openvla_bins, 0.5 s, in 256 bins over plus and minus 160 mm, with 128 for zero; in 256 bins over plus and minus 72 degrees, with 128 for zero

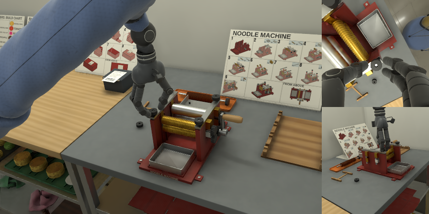R -26 2 1099, 10 85 52, -90 30 -31, 33, tips 0 -28 176, 15 27 178, -15 27 178. Base. Camera 760, -11 -85 -52

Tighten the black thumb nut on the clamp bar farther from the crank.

128 130 129 124 93 106 9 128 136 128 128 122 127 128 121 127 128 128 128
